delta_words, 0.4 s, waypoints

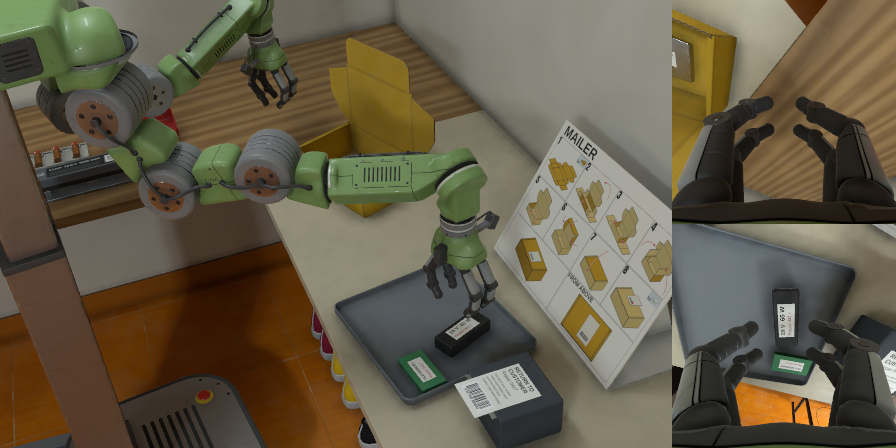R 115 1030 1166, 0 100 0, 64 0 -77, 55, tips 19 -36 147, 18 35 147, -18 35 147, -18 -35 147. L -241 982 1869, 7 100 6, -85 3 53, 24, tips 19 20 147, 18 -20 146, -18 -19 146, -18 20 146. Base. Camera 1134, -6 59 81, 99 10 0

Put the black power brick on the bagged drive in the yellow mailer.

R right 3 down 75 near 4 tipaway 0 close 1t500500500i500500500m500500500r500500500 L right 0 open 1t500501500i500499500m500500500r500500500 B500500500
